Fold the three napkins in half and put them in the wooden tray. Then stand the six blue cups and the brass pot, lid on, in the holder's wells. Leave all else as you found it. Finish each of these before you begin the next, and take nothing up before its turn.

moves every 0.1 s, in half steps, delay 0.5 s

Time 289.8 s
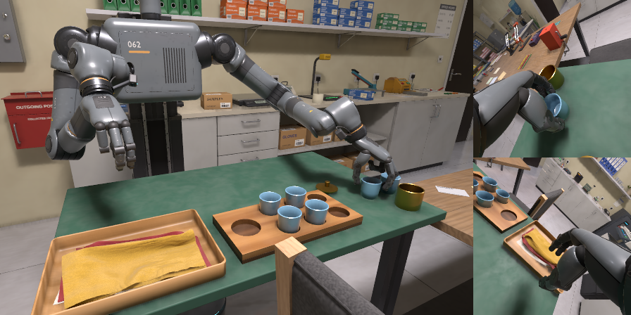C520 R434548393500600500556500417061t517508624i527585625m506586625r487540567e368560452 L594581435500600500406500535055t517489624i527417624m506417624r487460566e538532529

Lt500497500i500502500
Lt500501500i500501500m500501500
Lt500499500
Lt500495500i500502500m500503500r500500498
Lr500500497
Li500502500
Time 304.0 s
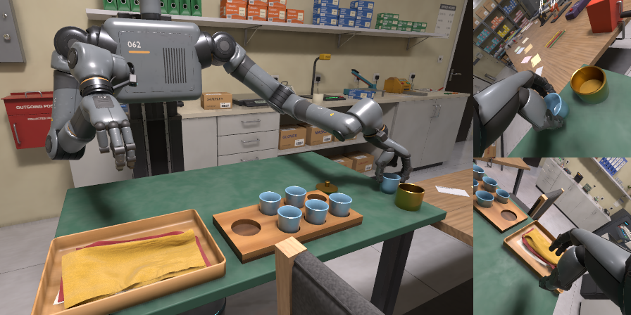C520 R434548393500600500556500417061t517508624i527585625m506586625r487540567e368560452 L612581443500600500401500489046t517484624i526421625m506420625r487460565e540533518

hold
Lr500499499
hold
hold
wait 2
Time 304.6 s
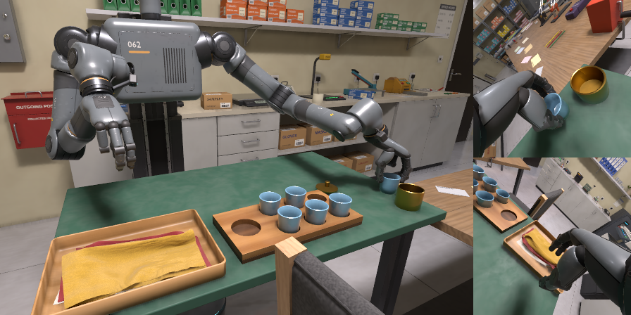C520 R434548393500600500556500417061t517508624i527585625m506586625r487540567e368560452 L612581443500600500401500489045t517483623i526422625m506421624r487458560e540533518

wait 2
L500486500t500494500i500503500m500504500r500500499
L500470500
L498458501500502500500t501493499
L490458497500504500500m500504499r500499499
L470464491500508500500
L451472481500512500500e500496515
L442486479500512500500e497500514
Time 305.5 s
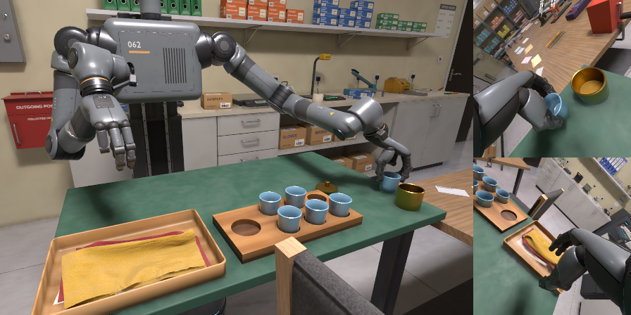C520 R434548393500600500556500417061t517508624i527585625m506586625r487540567e368560452 L613578443500600500401500489045t517483624i526422625m506421625r487458559e540532518

L441496477500512500500
L441500477501514502500
L441500477501514502500
L439502477500514500500
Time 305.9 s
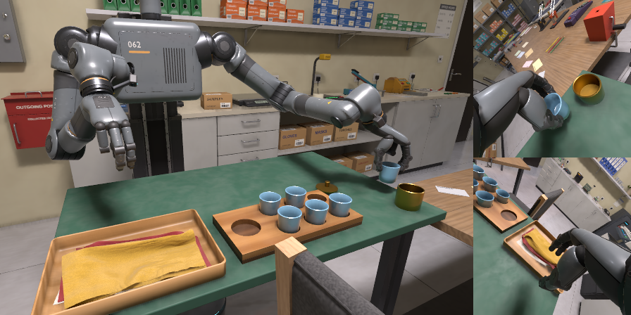C520 R434548393500600500556500417061t517508624i527585625m506586625r487540567e368560452 L607570441500600500400500495045t517483623i526422625m506421625r487457558e541531521

L437502478500514500500
L437500478501514502500
L439500477501514502500e496506502
L438500476500514500500e497504499
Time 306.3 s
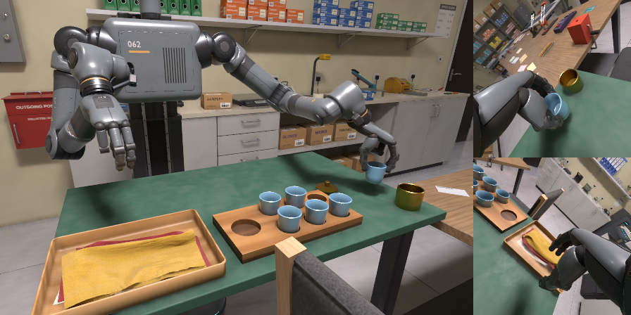C520 R434548393500600500556500417061t517508624i527585625m506586625r487540567e368559452 L593570436500600500400500505045t517483623i526422625m506421625r487457558e539533523

L438500476500514500500
L439498477500512500500
L439500477501510502500t499494499
L441500477501510502500
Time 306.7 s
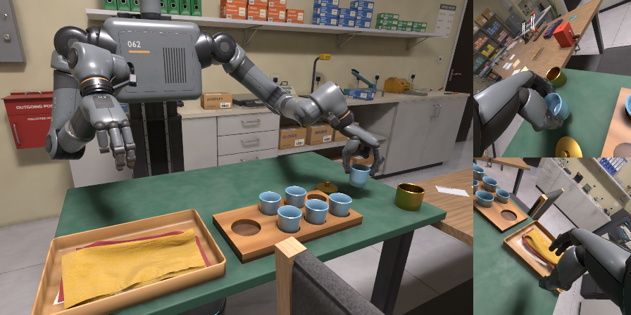C520 R434548393500600500556500417061t517508624i527585625m506586625r487540567e368560452 L580570431500600500401500516045t517483623i526422625m506421625r487457558e537535523

L444502480500508500500
L449506482498506501500
L454510482e495508487
L464514487501502502500
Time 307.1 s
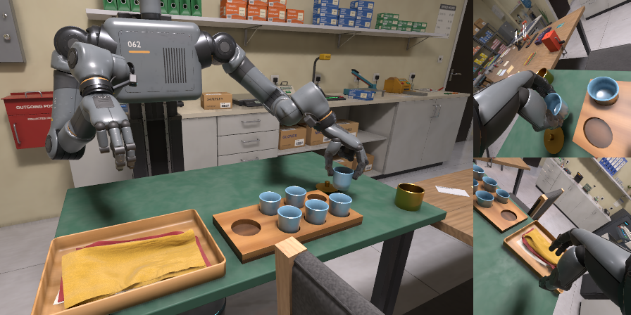C520 R434548393500600500556500417061t517508624i527585625m506586625r487540567e368560452 L566570426500600500403500525045t517483623i526422625m506421625r487457558e535538522

L475514491
L487510495500502500500
hold
Lt501493500
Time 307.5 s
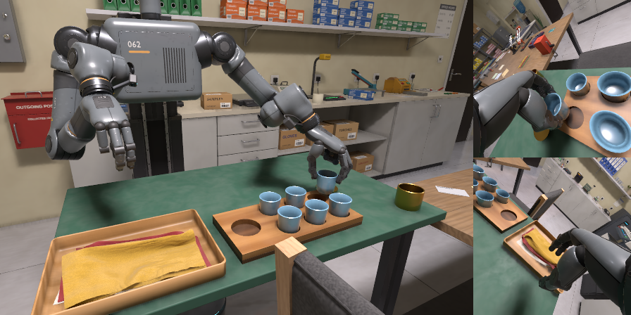C520 R434548393500600500556500417061t517508624i527585625m506586625r487540567e368560452 L554571421500600500404500529045t516483623i526422625m506421625r487457558e534540519

hold
hold
L501502502
hold
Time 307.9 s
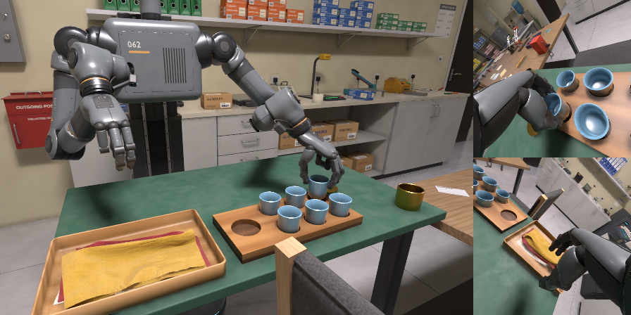C520 R434548393500600500556500417061t517508624i527585625m506586625r487540567e368560452 L551574420500600500405500531045t516483623i526422625m506421625r487457558e533541517

L501504502
L503508501
L501510502
L501510502
L500510500
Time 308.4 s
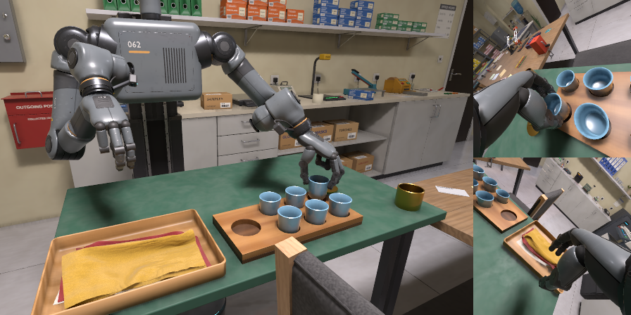C520 R434548393500600500556500417061t517508624i527585625m506586625r487540567e368560452 L551574420500600500405500531045t516483624i526422625m506421625r487457558e533541518

L500510500
L500508500
L500508500
L500508500
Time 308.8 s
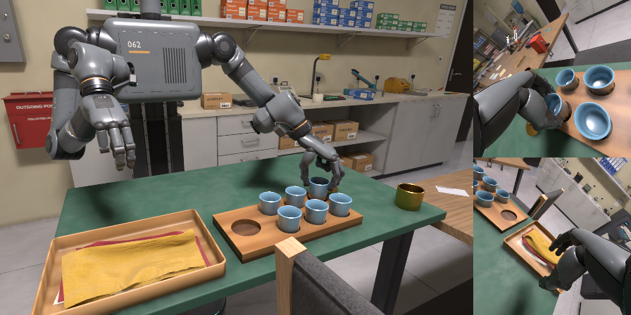C520 R434548393500600500556500417061t517508624i527585625m506586625r487540567e368560452 L551576420500600500405500530045t516483624i526422625m506421625r487457558e532541518

L500508500
L500500500
L500498500
hold
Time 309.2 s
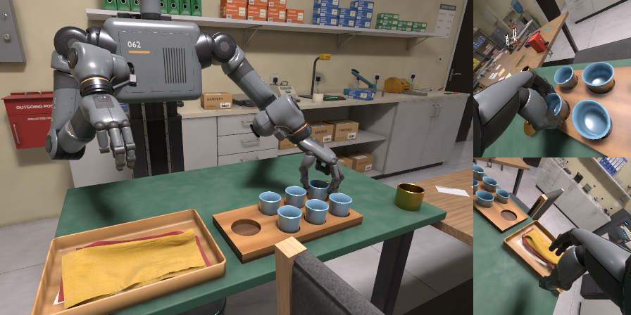C520 R434548393500600500556500417061t517508624i527585625m506586625r487540567e368560452 L552578420500600500405500530045t516483624i526422625m506421625r487457558e532542519

hold
hold
hold
Lt501495499
